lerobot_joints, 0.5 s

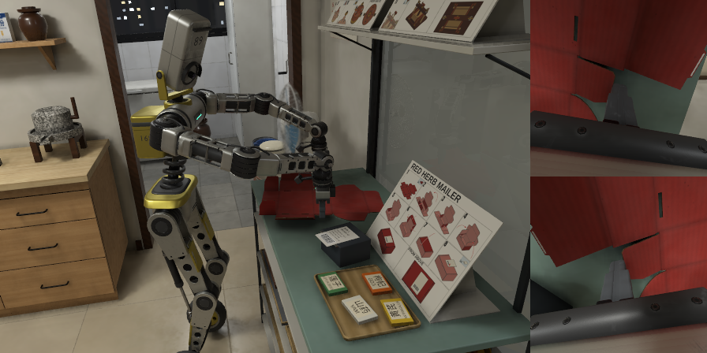R joints 76 22 -89 57 83 -78 36, 565 -157 40, 0 3 -100, 1 100 3, 0. L joints 84 26 -106 58 97 -70 32, 565 199 40, 0 -3 -100, 0 100 -3, 0. Torso joints 462. Base. Camera 511 -1474 754, -10 92 -39, 99 9 -6
{"right_j1.pos": 75.7, "right_j2.pos": 21.6, "right_j3.pos": -89.1, "right_j4.pos": 56.8, "right_j5.pos": 82.8, "right_j6.pos": -77.9, "right_j7.pos": 36.0, "right_grip.pos": 0, "left_j1.pos": 83.6, "left_j2.pos": 25.8, "left_j3.pos": -105.8, "left_j4.pos": 57.9, "left_j5.pos": 96.8, "left_j6.pos": -70.3, "left_j7.pos": 31.7, "left_grip.pos": 0, "t1.pos": 462.3, "forward.pos": 0.0, "left.pos": 0.0, "turn_left.pos": 0.0}

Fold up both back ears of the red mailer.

{"right_j1.pos": 74.9, "right_j2.pos": 22.2, "right_j3.pos": -89.9, "right_j4.pos": 55.9, "right_j5.pos": 81.8, "right_j6.pos": -77.4, "right_j7.pos": 34.8, "right_grip.pos": 1, "left_j1.pos": 83.4, "left_j2.pos": 25.6, "left_j3.pos": -108.6, "left_j4.pos": 56.4, "left_j5.pos": 97.3, "left_j6.pos": -69.1, "left_j7.pos": 30.5, "left_grip.pos": 0, "t1.pos": 460.4, "forward.pos": 0.0, "left.pos": 0.1, "turn_left.pos": 0.0}
